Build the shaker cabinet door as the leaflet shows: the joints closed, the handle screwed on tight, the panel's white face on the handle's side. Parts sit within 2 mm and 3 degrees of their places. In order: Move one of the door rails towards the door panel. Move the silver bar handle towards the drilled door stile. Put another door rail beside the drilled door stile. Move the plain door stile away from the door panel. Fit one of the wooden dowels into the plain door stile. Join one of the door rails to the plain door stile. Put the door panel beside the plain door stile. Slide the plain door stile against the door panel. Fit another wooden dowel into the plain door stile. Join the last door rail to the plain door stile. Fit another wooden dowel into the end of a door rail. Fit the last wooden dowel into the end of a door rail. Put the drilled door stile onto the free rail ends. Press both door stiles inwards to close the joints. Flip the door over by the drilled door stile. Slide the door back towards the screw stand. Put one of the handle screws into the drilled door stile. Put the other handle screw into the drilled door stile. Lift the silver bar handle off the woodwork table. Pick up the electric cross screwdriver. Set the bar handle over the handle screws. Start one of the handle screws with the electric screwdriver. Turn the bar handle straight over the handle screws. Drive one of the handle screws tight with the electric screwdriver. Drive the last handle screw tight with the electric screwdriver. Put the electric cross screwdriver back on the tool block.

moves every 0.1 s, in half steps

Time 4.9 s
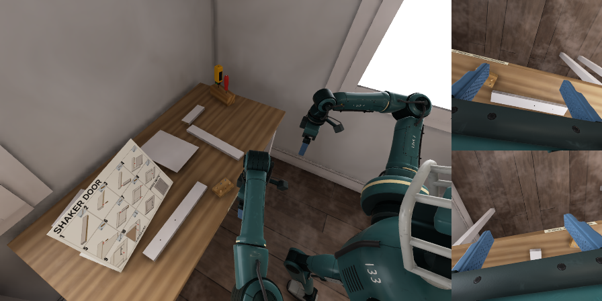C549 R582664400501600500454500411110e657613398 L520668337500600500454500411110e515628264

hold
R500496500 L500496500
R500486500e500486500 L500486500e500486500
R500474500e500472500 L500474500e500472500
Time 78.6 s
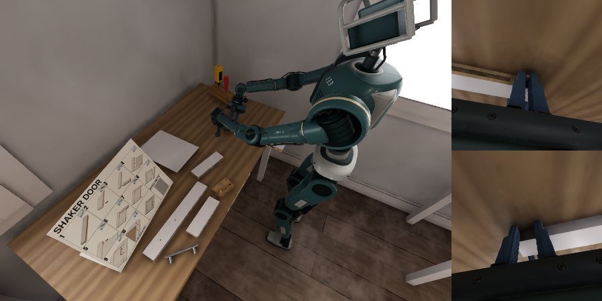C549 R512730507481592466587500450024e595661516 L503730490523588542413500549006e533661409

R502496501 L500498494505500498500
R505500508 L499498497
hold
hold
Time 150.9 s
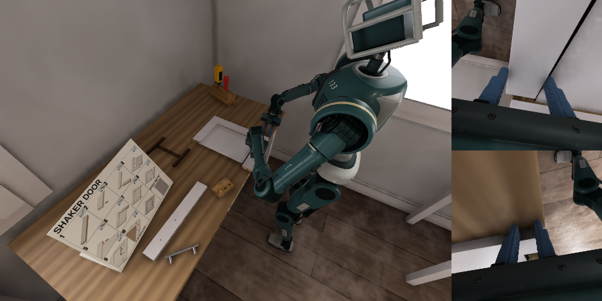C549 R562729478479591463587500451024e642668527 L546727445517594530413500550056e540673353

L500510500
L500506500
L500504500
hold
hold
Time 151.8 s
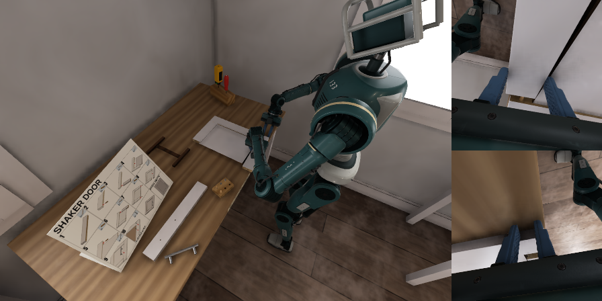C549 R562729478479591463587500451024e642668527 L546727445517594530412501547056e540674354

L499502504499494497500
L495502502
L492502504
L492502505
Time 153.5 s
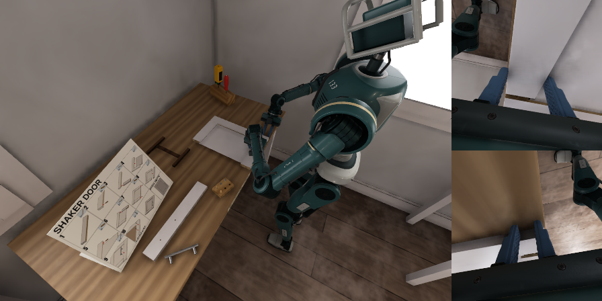C549 R562729478479591463587500451024e642668527 L545728449517594530413500549056e540674358

L507500511
L505500510
L504500508
hold
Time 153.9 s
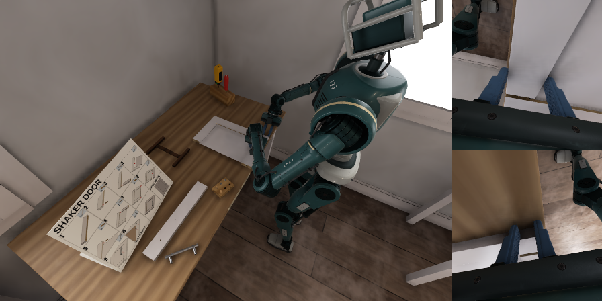C549 R562729478479591463587500451024e642668527 L545728451517594530413500549056e540675360

hold
hold
L502500501500500500512
hold
hold
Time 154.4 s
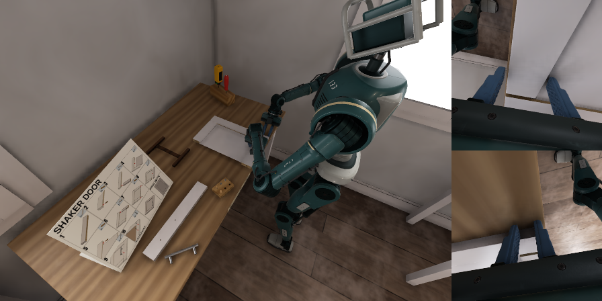C549 R562729478479591463587500451024e642668527 L546727451517594530413500549068e540675360

hold
hold
hold
L487484478503500499460
L474470454503500499460
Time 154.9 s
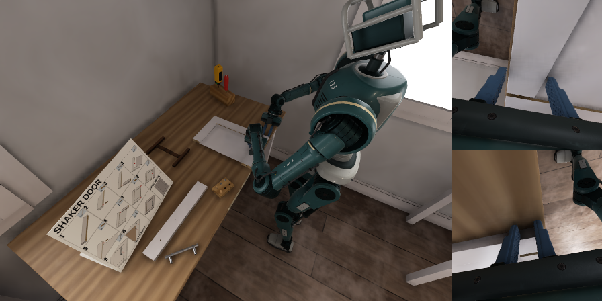C549 R562729478479591463587500451024e642668527 L544725448517594531413500549058e540674358

L462478430503500499462
L458494418505502498500
L454502412506502496500
L452502412506500496500
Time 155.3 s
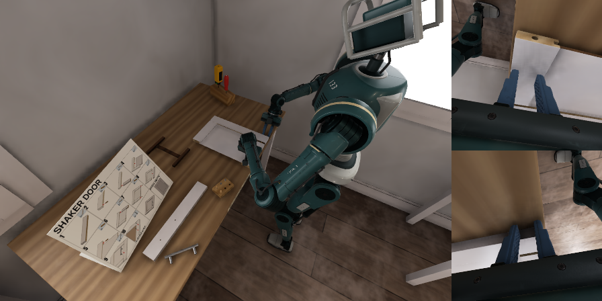C549 R562729478479591463587500451024e642668527 L535724431519592534413500550024e538667341

L452504412506500496500
L458508418506500496500
L474522450
L492532486
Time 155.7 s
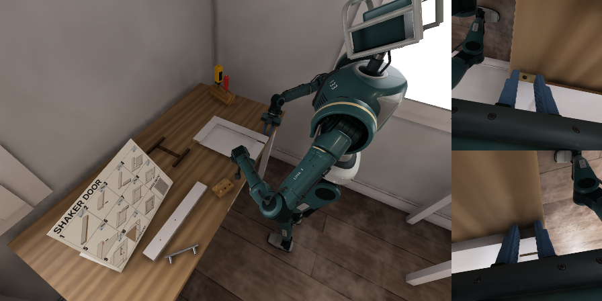C549 R562729478479591463587500451024e642668527 L528727417521591537413500550024e540659328

L505530510500500500500
L509518516
L511508517
L511502517
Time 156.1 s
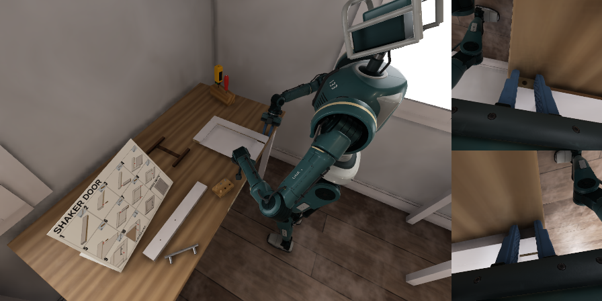C549 R562729478479591463587500451024e642668527 L529730420521591536413500550024e541662331

R498500495 L510498519
R494500487 L513498522
R490498481 L516498525
R488498476 L517498528
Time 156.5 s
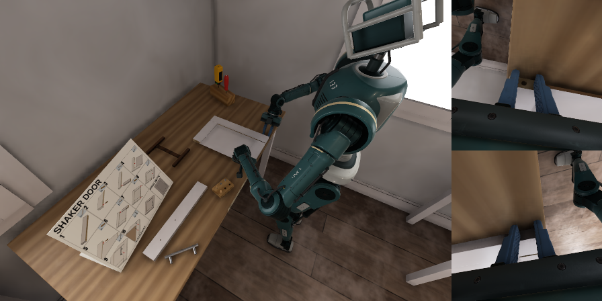C549 R562730479480592465587500451024e641668527 L530730422520592535413500549024e541663333

R485496471 L519498530
R485496467 L519496530
R484494464 L520496531
R482494463 L522496534
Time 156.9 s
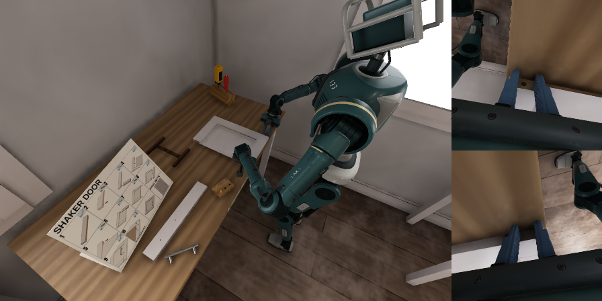C549 R562730478481593467587500451024e640669527 L530731422519593533413500549024e540664334

R481494461 L525494537
R479494458 L527494538
R479494454
R478494451
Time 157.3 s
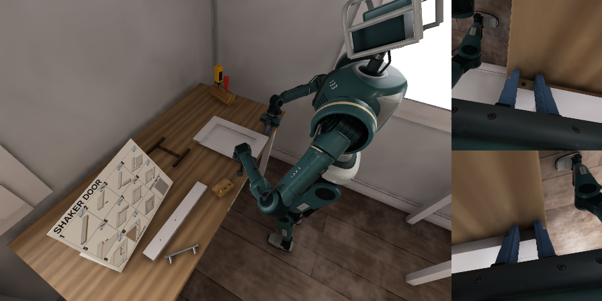C549 R562730478482593469587500450024e639669526 L530731422518593532413500549024e540664334

L526494540
hold
hold
R488494468 L512494513
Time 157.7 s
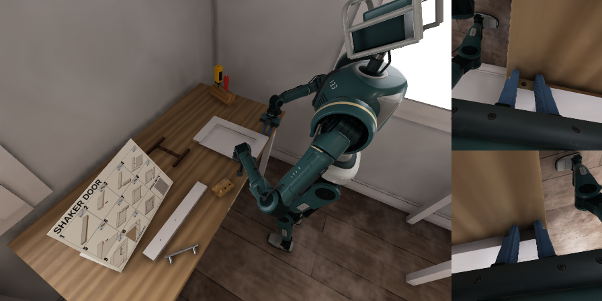C549 R561730478482593469587500450024e639669526 L530731422518593531413500550024e540664334

R497494484 L500490489
R501494496 L490466475
R505498508 L481444465504502501497
R505500510 L474448456492514521500
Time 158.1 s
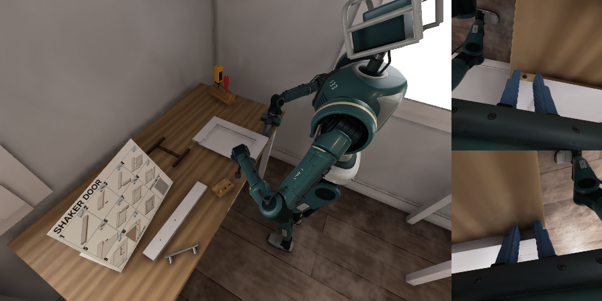C549 R562729478479591463587500451024e641668527 L527723416519592535414498551021e540658328

R503500503 L470466448481528540500
L466482442474536552500
L463490439471540560500
L460490440471542562500
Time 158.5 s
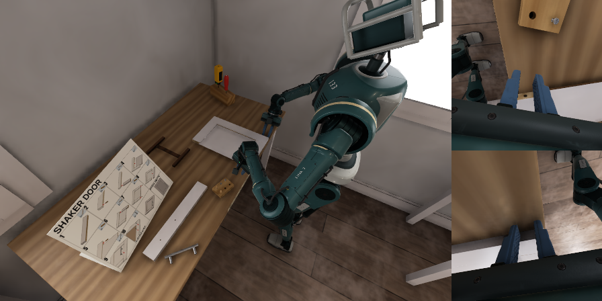C549 R562729478479591463587500451024e642668527 L519719404487598516436480574021e539651323

L460488440471542562500
L462488443469540561500
L462486443469540561500
L461482445471540562500
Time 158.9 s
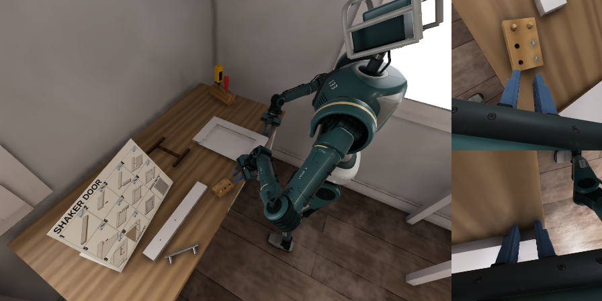C549 R562729478479591463587500451024e642668527 L511716392449586505472478593021e541647318

L461480445471542562500
L462480447470542563500
L464480453471540562500
L475484465478532547500
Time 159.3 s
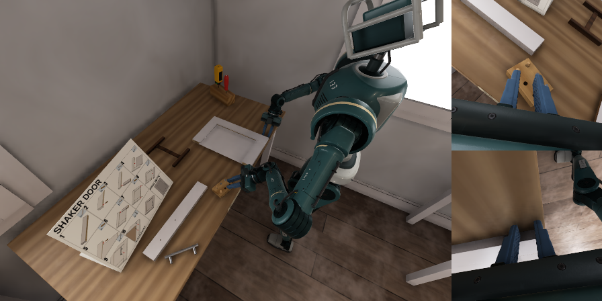C549 R562729478479591463587500451024e642668527 L504712381419558510508494600021e545642312

L483488477486522533500
L492494488492510516500
hold
hold
hold
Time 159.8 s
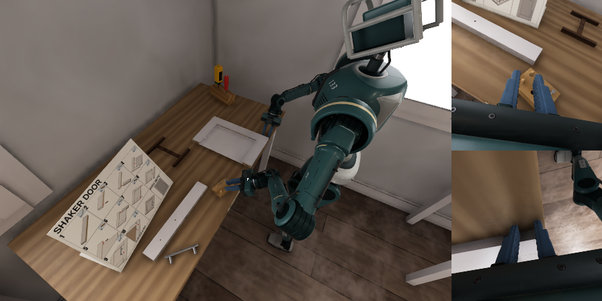C549 R562729478479591463587500451024e642668527 L502711379414550513515500599021e546640310

L489526502502500501496
L478552502
L478554502
L482538502
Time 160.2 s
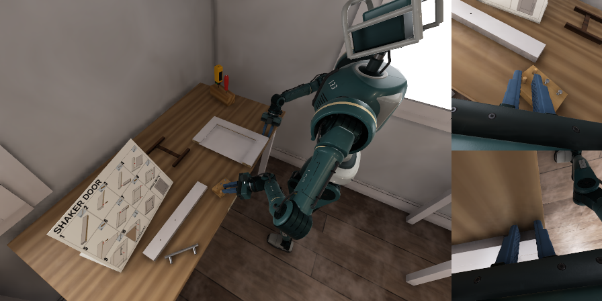C549 R562729478479591463587500451024e642668527 L499719379414550514515500599017e546645313

L486524503
L486518503
L489512500
L494508500
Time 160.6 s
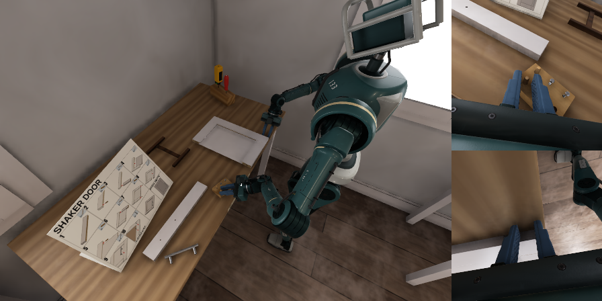C549 R562729478479591463587500451024e642668527 L496723380414550514515500599017e546648314

hold
L497500501
hold
hold
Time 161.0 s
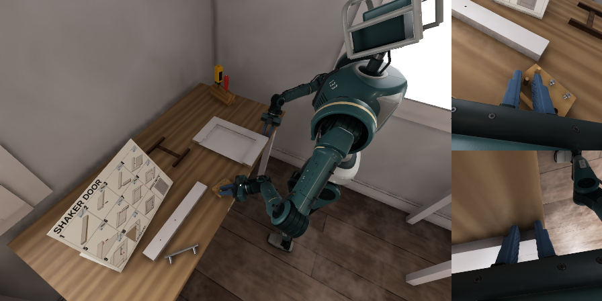C549 R562729478479591463587500451024e642668527 L496724380414550514515500599017e546648315

L500500500500500500483
hold
hold
hold
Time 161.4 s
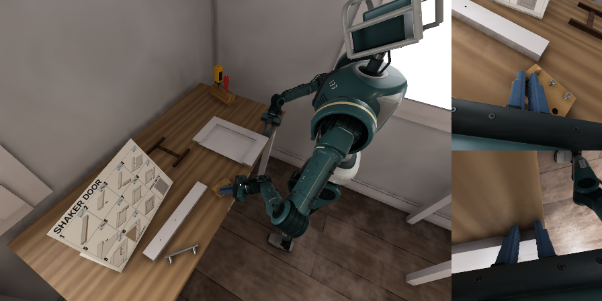C549 R562729478479591463587500451024e642668527 L496724380414550514515500599006e546648315

hold
hold
L502492501
L502478501
L502452501
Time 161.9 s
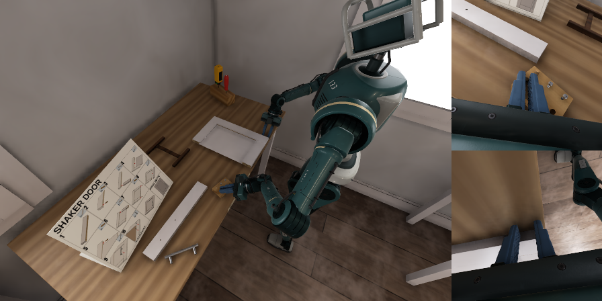C549 R562729478479591463587500451024e642668527 L496720380414550514515500599006e546647314

L504436506501498496500
L515456518512486474500
L527488531523470451500
L535508543529462438500
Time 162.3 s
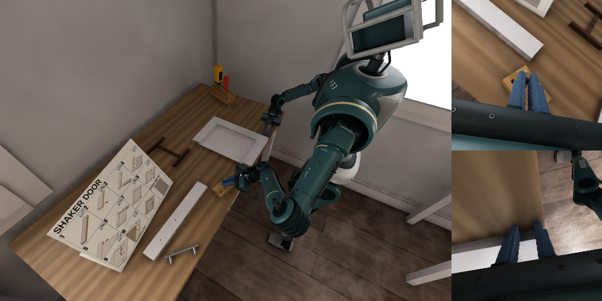C549 R562729478479591463587500451024e642668527 L500713385426567509500487599006e544642313

L541512550531460435500
L544512548531460435500
L545512551533462435500
L545512551533462435500
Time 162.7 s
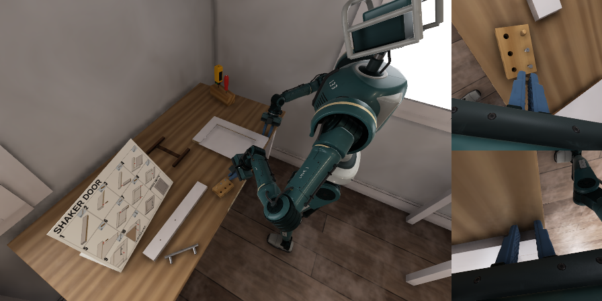C549 R562729478479591463587500451024e642668527 L509716395462592511462474589006e540644317

L544508553531460435500
L544504555531460435500
L545502555531462435500
L544502555530462437500e494514515
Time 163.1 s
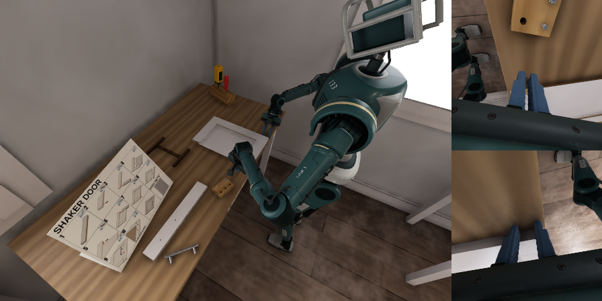C549 R562729478479591463587500451024e642668527 L518716406502596526428483567006e538648321

L540500553529462438500e498514512
L531498543525470452500
L521498529516480468500
L511498515508490484500
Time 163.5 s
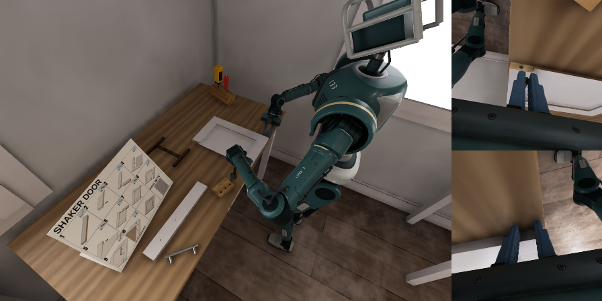C549 R562729478479591463587500451024e642668527 L523716415524587543413499550006e538650323

hold
hold
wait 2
L510528497
L514554497
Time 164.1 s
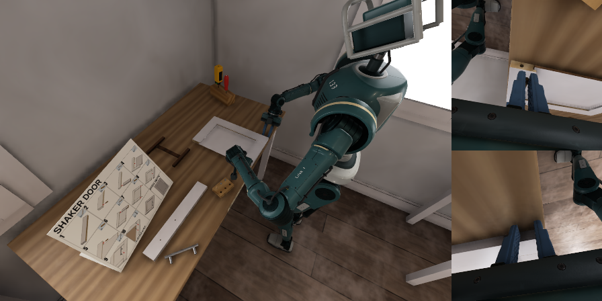C549 R562729478479591463587500451024e642668527 L524718415524587543413500550006e538651324

L513556499501502498500
L507540503
L505530504
L503524503
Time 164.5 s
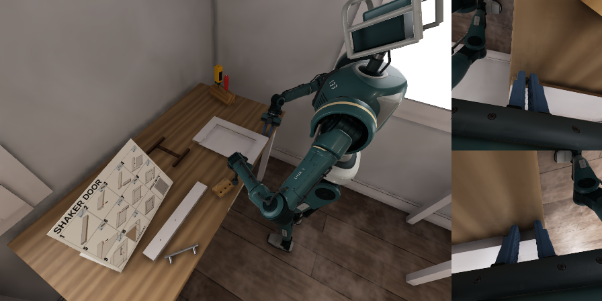C549 R562729478479591463587500451024e642668527 L526728415526586543414500551006e540656326

L501516503
L501512503
hold
hold
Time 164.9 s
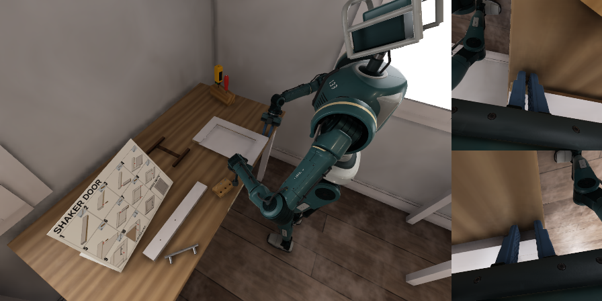C549 R562729478479591463587500451024e642668527 L527730415526586543414500551006e540657327

hold
L500498504
L501498509
L503500510
L505500508
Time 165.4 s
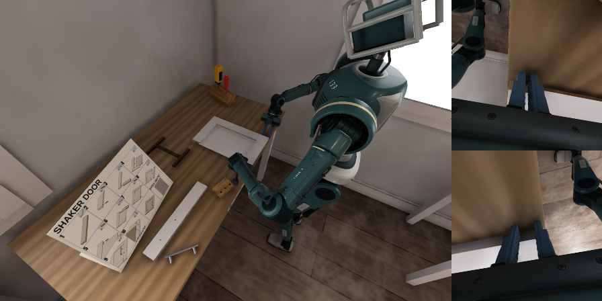C549 R562729478479591463587500451024e642668527 L527730417526586543414500551006e540658327

L507500511
L509500516
R497500497 L511498521
R496500492 L511498521
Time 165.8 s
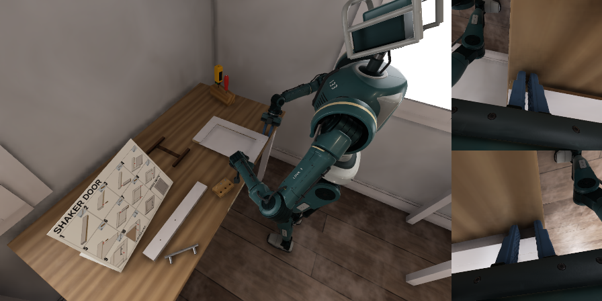C549 R562729478479591463587500451024e642668527 L529730419525587543414500550006e540659329

R494500487 L513498522
R492498482 L514498525
R487498478 L515498523
R486496474
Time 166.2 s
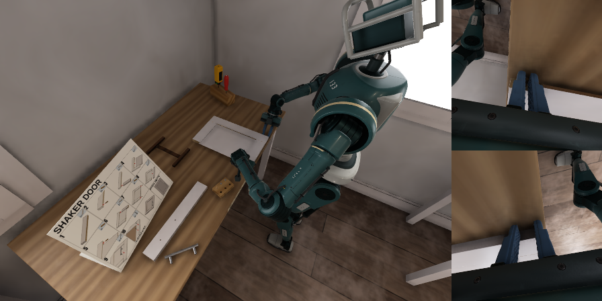C549 R562730478480592465587500451024e641669527 L529730421524588541413500550007e540660330

hold
hold
hold
R497496490 L507498509
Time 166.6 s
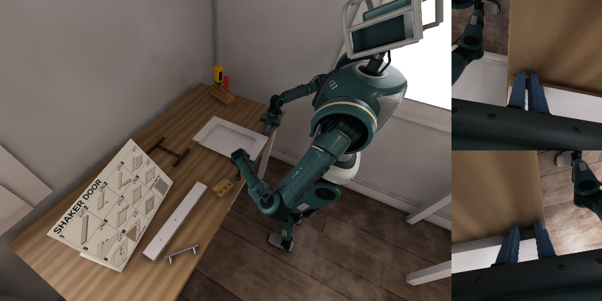C549 R562730478481592466587500451024e640669527 L529730421524588541413500550006e540660330

R504496501 L506498502505500498510
R503498503 L504498501505500498509
hold
R499500502
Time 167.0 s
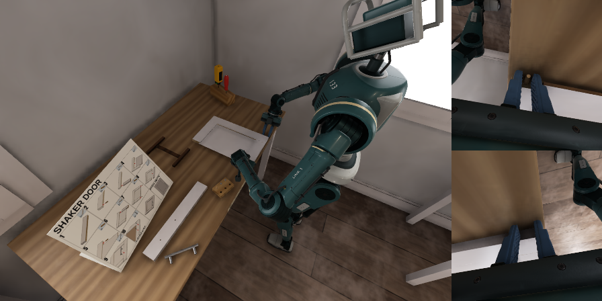C549 R562729478479591463587500451024e642668527 L530730421525586544413500550015e540660330

hold
hold
L498500495
L489502479
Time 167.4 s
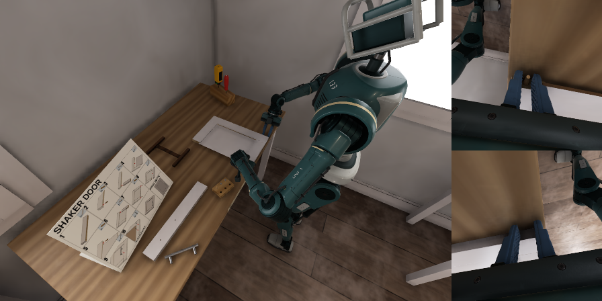C549 R562729478479591463587500451024e642668527 L529730420525586544413500550015e540660330

L482504463
L485502471
L493500489
hold
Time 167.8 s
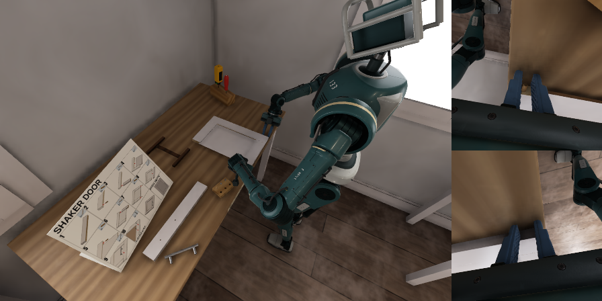C549 R562729478479591463587500451024e642668527 L527730416525586544413500550015e540657327

L500500500500500500485
hold
hold
hold
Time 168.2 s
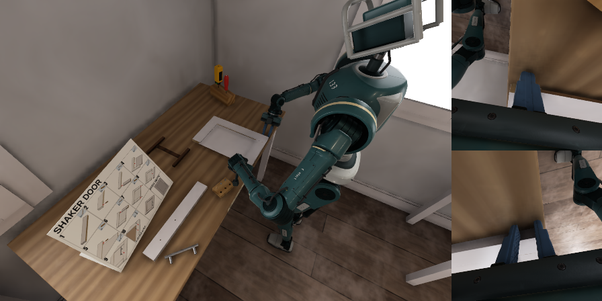C549 R562729478479591463587500451024e642668527 L527730416525586544413500550000e540657327

hold
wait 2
L502500505
R501500498 L505500508
R498500495 L507500511
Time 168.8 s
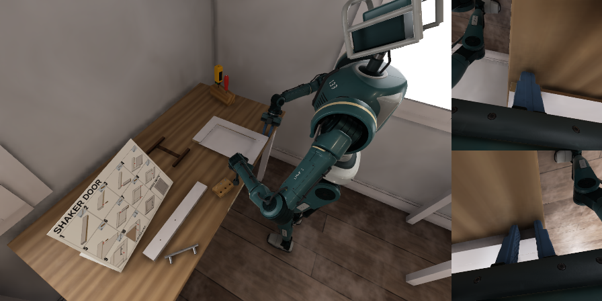C549 R562729478479591463587500451024e642668527 L527730417525586544413500550000e540658327

R495500490 L507500511
R493500489 L508500514
R491498484 L510500519
R489498479 L512500524
